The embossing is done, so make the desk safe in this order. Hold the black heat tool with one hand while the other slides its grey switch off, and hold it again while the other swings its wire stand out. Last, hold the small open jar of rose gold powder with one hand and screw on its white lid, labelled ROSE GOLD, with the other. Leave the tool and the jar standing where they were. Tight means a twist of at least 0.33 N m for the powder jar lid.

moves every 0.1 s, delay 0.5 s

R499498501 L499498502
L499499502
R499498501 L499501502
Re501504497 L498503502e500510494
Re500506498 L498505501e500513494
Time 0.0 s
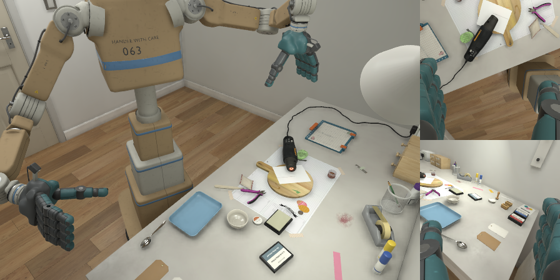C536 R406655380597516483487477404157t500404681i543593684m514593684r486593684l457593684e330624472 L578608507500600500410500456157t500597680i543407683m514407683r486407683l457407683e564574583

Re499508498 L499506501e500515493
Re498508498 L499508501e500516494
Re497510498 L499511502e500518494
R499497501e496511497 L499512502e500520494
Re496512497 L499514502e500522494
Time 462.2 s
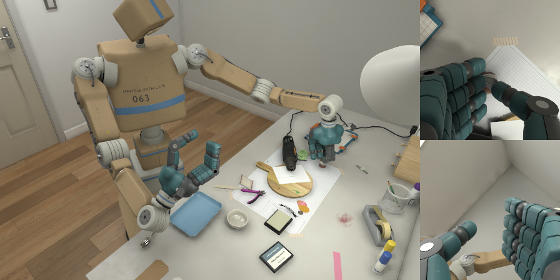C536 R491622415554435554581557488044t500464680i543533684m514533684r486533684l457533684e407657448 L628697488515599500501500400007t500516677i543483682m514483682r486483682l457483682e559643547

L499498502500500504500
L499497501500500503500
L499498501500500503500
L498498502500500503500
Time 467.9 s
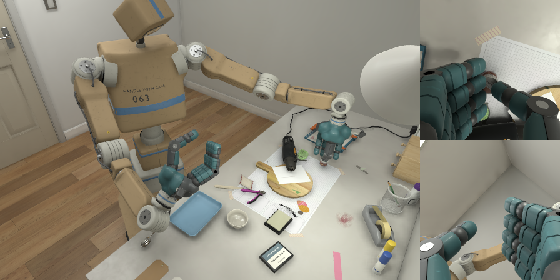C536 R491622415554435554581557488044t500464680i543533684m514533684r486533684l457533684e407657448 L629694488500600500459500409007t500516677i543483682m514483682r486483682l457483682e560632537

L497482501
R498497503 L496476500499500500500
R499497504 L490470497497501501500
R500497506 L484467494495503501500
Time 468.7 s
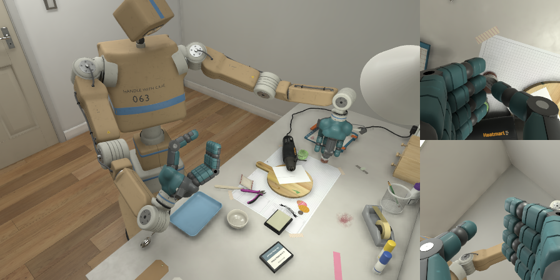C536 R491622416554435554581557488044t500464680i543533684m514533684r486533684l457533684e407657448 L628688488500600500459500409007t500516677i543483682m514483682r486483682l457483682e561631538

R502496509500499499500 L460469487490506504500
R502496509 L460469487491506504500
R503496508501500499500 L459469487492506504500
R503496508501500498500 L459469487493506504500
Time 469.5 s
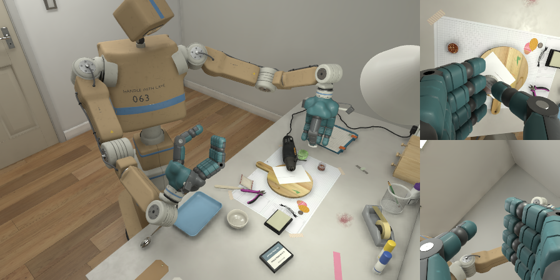C536 R495620421551434555583555490044t500464680i543533684m514533684r486533684l457533684e410658451 L603662476493597475447476419007t500516677i543483682m514483682r486483682l457483682e565632556

R502496509 L460468487494506504500
R502496508500500499500 L460469488494505503500
R502496508500499499500 L460469488494505503500
R503496508501499499500 L459469488494506504500
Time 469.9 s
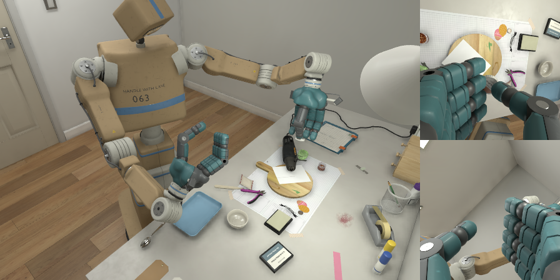C536 R497619424549432555584553491044t500464680i543533684m514533684r486533684l457533684e412659453 L586650470487593467441466427007t500516677i543483682m514483682r486483682l457483682e566629558

R503496508 L460469488494506504500
R502496508500500499500 L460469488494506503500
R502496508500499498500 L459469488493506503500
R502496508 L460469489494506503500
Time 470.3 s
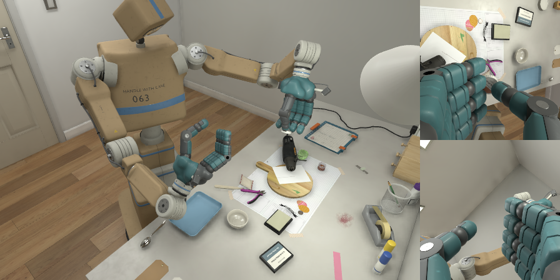C536 R499619427548431555585552492044t500464680i543533684m514533684r486533684l457533684e414660455 L569637464480590460437457435007t500516677i543483682m514483682r486483682l457483682e566627556

R503496509 L460469490494506503500
R502496508500500499500 L460470489494505503500
R502496508501499499500 L460470489493505503500
R503496508501499499500 L461470490493506503500
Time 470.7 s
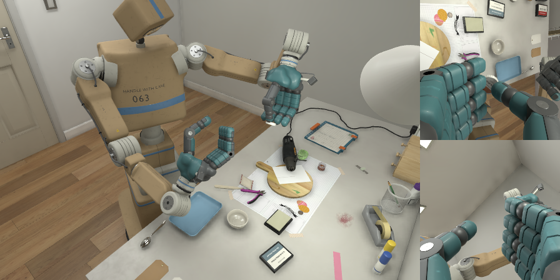C536 R501618429546430555586551493044t500464680i543533684m514533684r486533684l457533684e415660457 L552624459473585455434449444007t500516677i543483682m514483682r486483682l457483682e565625548

R503496508 L464472491494505503500
R501496507500500499500 L469476493496504503500
R500497505 L478483495497503502500
R499498504 L486489497497502501500
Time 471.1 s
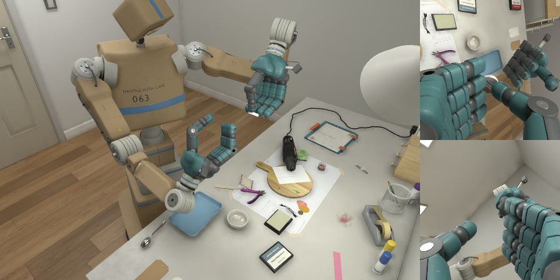C536 R503617432544429555587549494044t500464680i543533684m514533684r486533684l457533684e417660458 L535611454466580450432442454007t500516677i543483682m514483682r486483682l457483682e563623538

L493494500
L497497501
hold
hold
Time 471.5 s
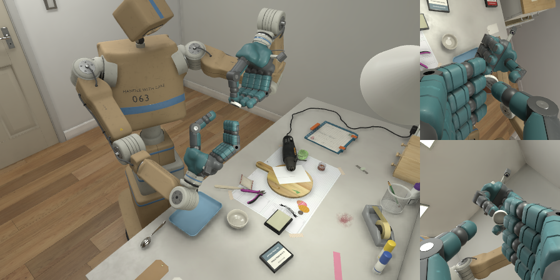C536 R505616435543428554587548495044t500464680i543533684m514533684r486533684l457533684e419660460 L520600450459574446431437464007t500516677i543483682m514483682r486483682l457483682e559620527

hold
L498498501
L501500502
L505503503501498500500
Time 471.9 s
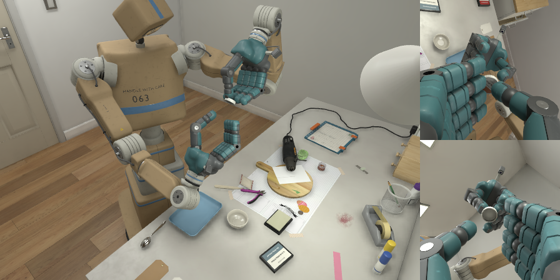C536 R506616435543428554588548495044t500464680i543533684m514533684r486533684l457533684e419660460 L516597449458572445431435467007t500516677i543483682m514483682r486483682l457483682e558619525

L513508504503496499500
L523515506505493499500
L531521509506491499500
L536525511506489498500
R498497502 L539526512507488497500
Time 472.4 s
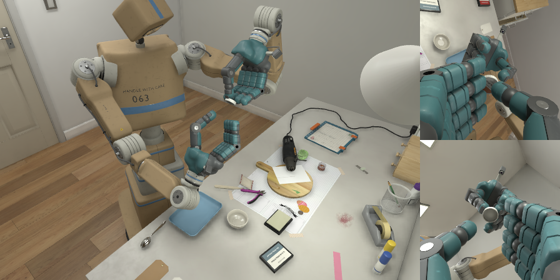C536 R505616435543428554588548495044t500464680i543533684m514533684r486533684l457533684e419660460 L517598449458572445432435467007t500516677i543483682m514483682r486483682l457483682e559619526

L539526512508488498500
L539526512507488498500
L539527512507488497500
L539526512507488497500
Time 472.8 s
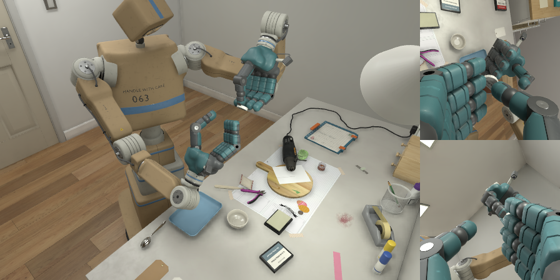C536 R506616435543428554588548495044t500464680i543533684m514533684r486533684l457533684e419660460 L529606451465577447435439455007t500516677i543483682m514483682r486483682l457483682e561621533

L539526512507488498500
L539526513507488498500
L539527513507488497500
L538527513507488497500
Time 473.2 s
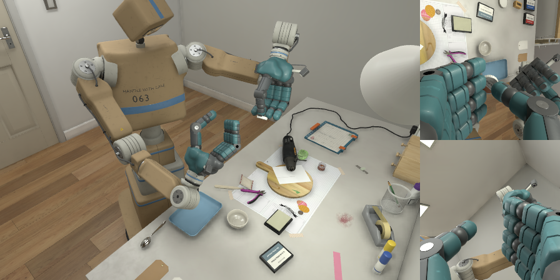C536 R506616435543428554588548495044t500464680i543533684m514533684r486533684l457533684e419660460 L547618456476583450444446437007t500516677i543483682m514483682r486483682l457483682e565623545

L538527514507488497500
L539526514507488497500
L539527514507488498500
L538527513506487498500
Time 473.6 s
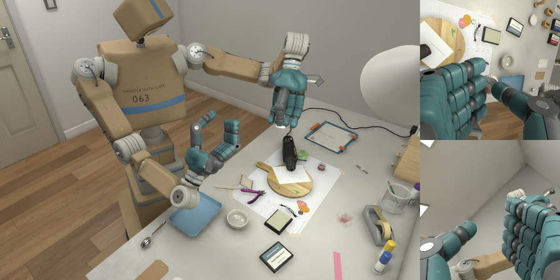C536 R506616435543428554588548495044t500464680i543533684m514533684r486533684l457533684e419660460 L565631461487589456455455423007t500516677i543483682m514483682r486483682l457483682e566625553

L538528514507487497500
L538527514507488497500
L537527513507488497500
L536529513507487497500
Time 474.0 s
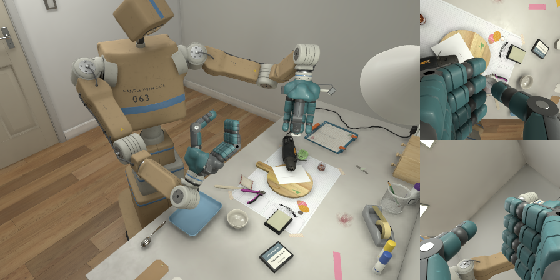C536 R506616435543428554588548495044t500464680i543533684m514533684r486533684l457533684e419660460 L583644467497593464468465412007t500516677i543483682m514483682r486483682l457483682e566628557

L535530514508486496500
L532532513508486496500
L527536511508486497500
L521540510509486497500
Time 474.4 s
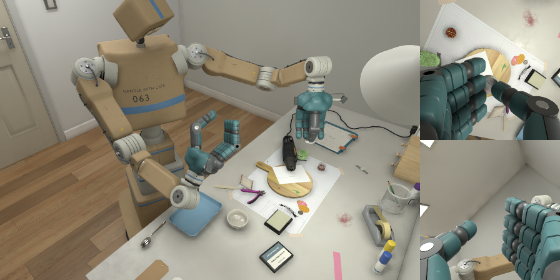C536 R506616435543428554588548495044t500464680i543533684m514533684r486533684l457533684e419660460 L601657473504596474484475404007t500516677i543483682m514483682r486483682l457483682e565632557

L514541508508487497500
L508536505507489497500
L503530503505492498500
L499519500503495498500
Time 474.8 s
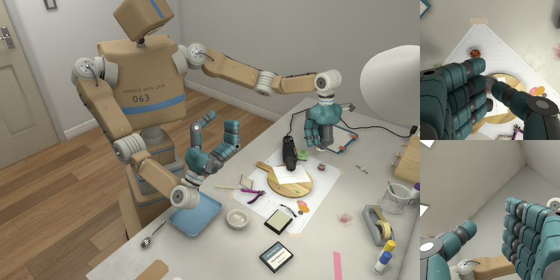C536 R506616435543428554588548495044t500464680i543533684m514533684r486533684l457533684e419661460 L617672479511599488503487401007t500516677i543483682m514483682r486483682l457483682e563636552

L498510500
L498503500
hold
hold
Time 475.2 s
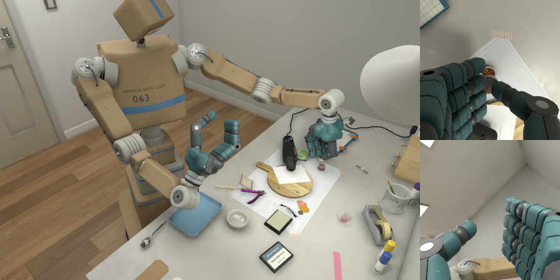C536 R506616435543428554588548495044t500464680i543533684m514533684r486533684l457533684e419661460 L623690483514599502521499402007t500516677i543483682m514483682r486483682l457483682e559641544

hold
hold
L498500501
L499502501
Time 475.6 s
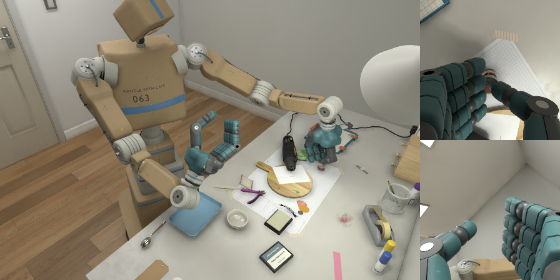C536 R506616435543428554588548495044t500464680i543533684m514533684r486533684l457533684e419661460 L623695483515599504524500403007t500516677i543483682m514483682r486483682l457483682e558643542

L499502501
L500500501
L500499501
L500499502
L500498502
L501498502
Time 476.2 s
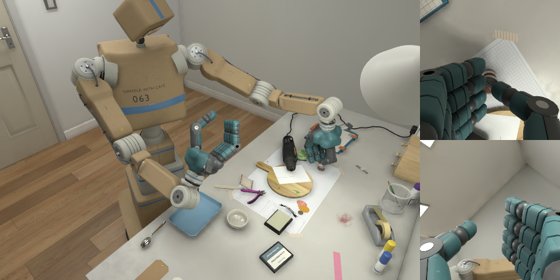C536 R506616435543428554588548495044t500464680i543533684m514533684r486533684l457533684e419660460 L624696483515599504523500403007t500516677i543483682m514483682r486483682l457483682e557644542

L500497501499500501500
L499498501499500502500
L499498502499500503500
L499498502499500504500
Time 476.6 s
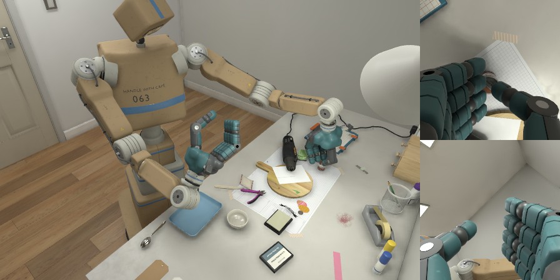C536 R506616435543428554588548495044t500464680i543533684m514533684r486533684l457533684e419660460 L624697483515599504523500403007t500516677i543483682m514483682r486483682l457483682e557644541

L500497501499499504500
L499498501499500504500
L499498502499500503500
L499498503499500503500
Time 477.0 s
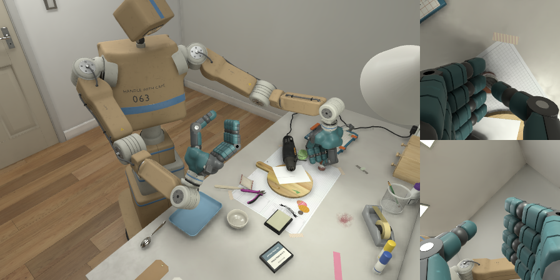C536 R506616435543428554588548495044t500464680i543533684m514533684r486533684l457533684e419661460 L625697483514599503523500403007t500516677i543483682m514483682r486483682l457483682e558642541

L499497502499500503500
L498497502499500503500
L497498502499499503500
L497499502
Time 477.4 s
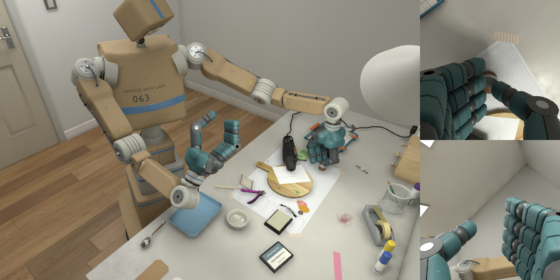C536 R506616435543428554588548495044t500464680i543533684m514533684r486533684l457533684e419661460 L626697483507600502523500403007t500516677i543483682m514483682r486483682l457483682e558639538

L497499501
L497500501
hold
hold
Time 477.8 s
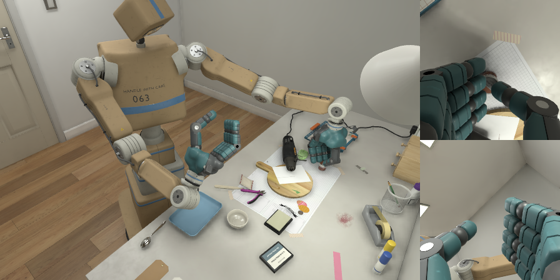C536 R506616435543428554588548495044t500464680i543533684m514533684r486533684l457533684e419661460 L626697483502600501523500403007t500516677i543483682m514483682r486483682l457483682e559635535

L496500502500511500500
L496500502500522500500
L496500502499525500500
L495500502499526500500
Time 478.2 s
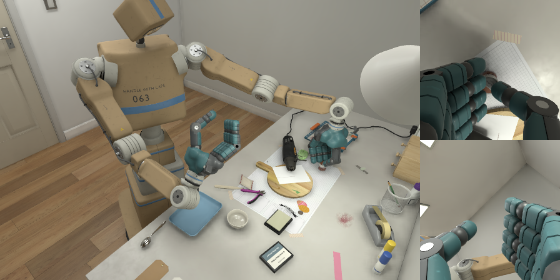C536 R505616435543428554588548495044t500464680i543533684m514533684r486533684l457533684e419661460 L626697483500600500524500403007t500516677i543483682m514483682r486483682l457483682e559633534

L496500502500526500500
L496500502500526500500
L495500502499525500500
L495500503499525500500
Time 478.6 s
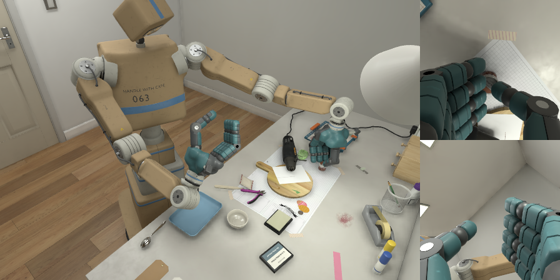C536 R506616435543428554588548495044t500464680i543533684m514533684r486533684l457533684e419660460 L626697483500600501508501400007t500516677i543483682m514483682r486483682l457483682e559633533

L496500503500526500500
L496501503500526500500
L496500502500526500500
L496500503500524500500
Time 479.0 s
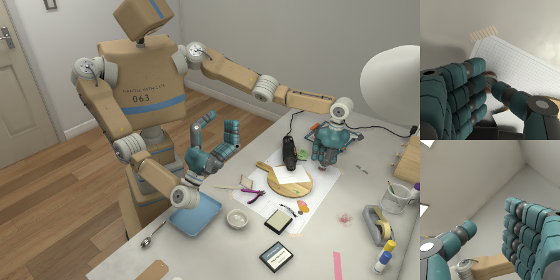C536 R506616435543428554588548495044t500464680i543533684m514533684r486533684l457533684e419660460 L626698483500600501470501405007t500516677i543483682m514483682r486483682l457483682e559633533

L496500502499515500500
hold
hold
L496500502
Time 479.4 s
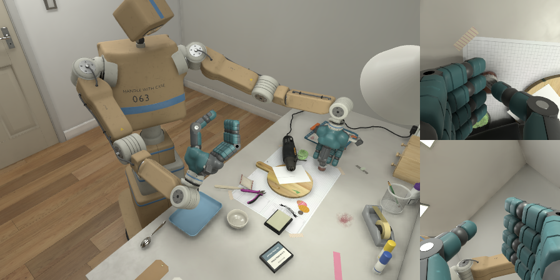C536 R505616435543428554588548495044t500464680i543533684m514533684r486533684l457533684e419660460 L626698483500600501437500423007t500516677i543483682m514483682r486483682l457483682e559634534

hold
hold
L496501502
L496502502500501500500
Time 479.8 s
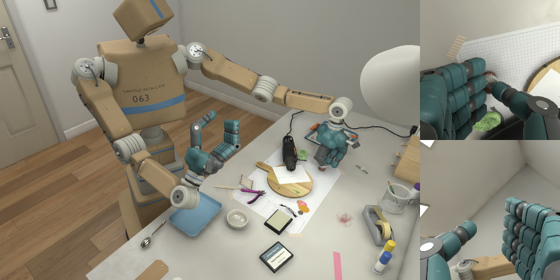C536 R506616435543428554588548495044t500464680i543533684m514533684r486533684l457533684e419660460 L625698483500600500421500439007t500516677i543483682m514483682r486483682l457483682e559635535

L496503502500505500500
L496503502500510500500
L496503503500513501500
L496503503500514501500
L496503503500514501500
L496503503499514500500
L496503503499513500500
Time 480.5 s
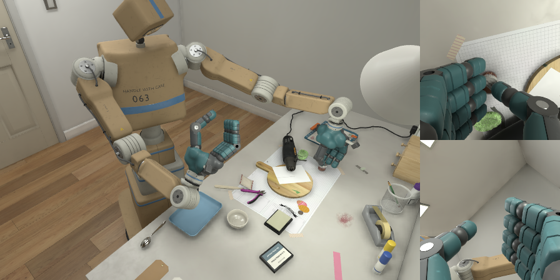C536 R505616435543428554588548495044t500464680i543533684m514533684r486533684l457533684e419660460 L625698483501600500419501442007t500516677i543483682m514483682r486483682l457483682e559635535

L496502503500513501500
L496502503500513501500
L496503503500514500500
L496502503500514500500
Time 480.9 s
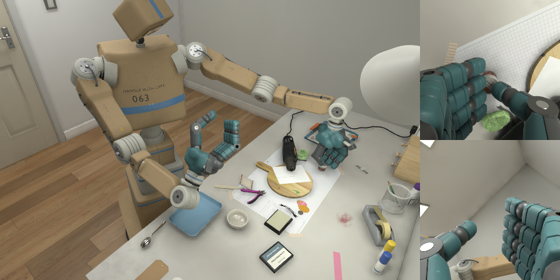C536 R505616435543428554588548495044t500464680i543533684m514533684r486533684l457533684e419660460 L625698483500600501409501459007t500516677i543483682m514483682r486483682l457483682e559635534

L496502503500512501500
L496502503500507501500
hold
hold
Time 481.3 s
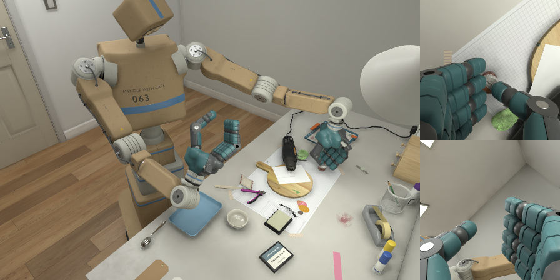C536 R506616435543428554588548495044t500464680i543533684m514533684r486533684l457533684e419660460 L625698484501600500402500478007t500516677i543483682m514483682r486483682l457483682e559635535

L496500503
L496496503
L496490502
L496484502500500500500
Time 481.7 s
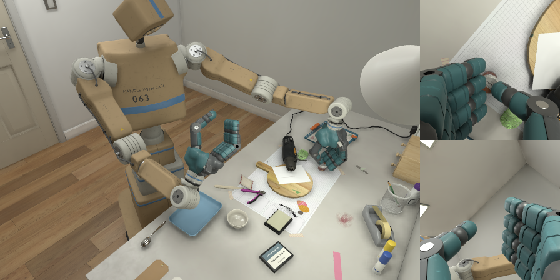C536 R506616435543428554588548495044t500464680i543533684m514533684r486533684l457533684e419660460 L625698484501600500400501495007t500516677i543483682m514483682r486483682l457483682e559635536

L496486502
L497494502
hold
hold
hold
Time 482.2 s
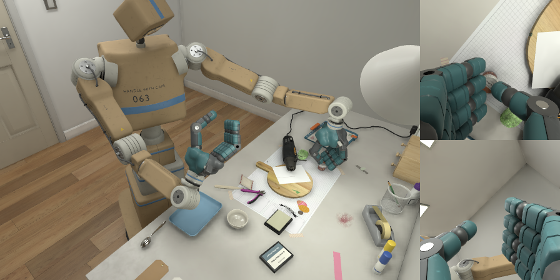C536 R506616435543428554588548495044t500464680i543533684m514533684r486533684l457533684e419660460 L625697484500600500400500495007t500516677i543483682m514483682r486483682l457483682e559635536

hold
L497495502
L497493502
L497489502
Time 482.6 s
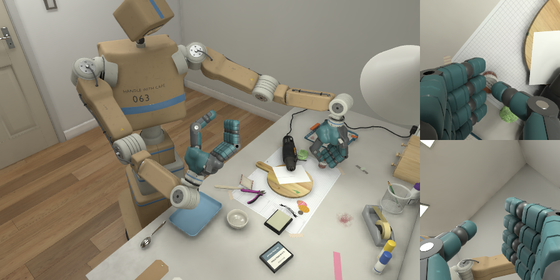C536 R506616435543428554588548495044t500464680i543533684m514533684r486533684l457533684e419661460 L625694484500600500400500495007t500516677i543483682m514483682r486483682l457483682e559634536

L497485502
L496481500499500500500
L493477499498499501500
L488474497496498502500
L483472494494497503500
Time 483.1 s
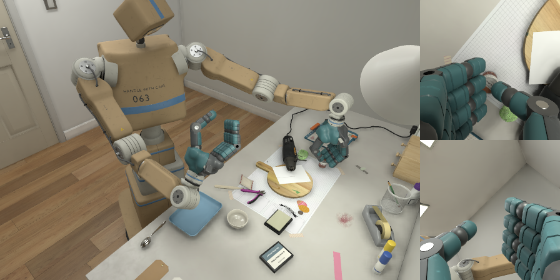C536 R506616435543428554588548495044t500464680i543533684m514533684r486533684l457533684e419661460 L625693484500600500400500495007t500516677i543483682m514483682r486483682l457483682e559634536

L477472492492496504500
L471471490491495505500
L465471489490495506500
L461470487490495507500
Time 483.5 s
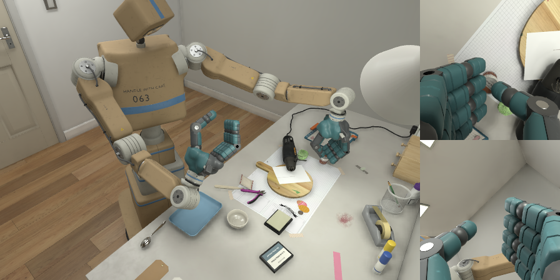C536 R506616435543428554588548495044t500464680i543533684m514533684r486533684l457533684e419661460 L624686483500600499400500495007t500516677i543483682m514483682r486483682l457483682e560632538

L459470487490494508500
L458469488491494508500
L458469488493495508500
L459469488494496508500
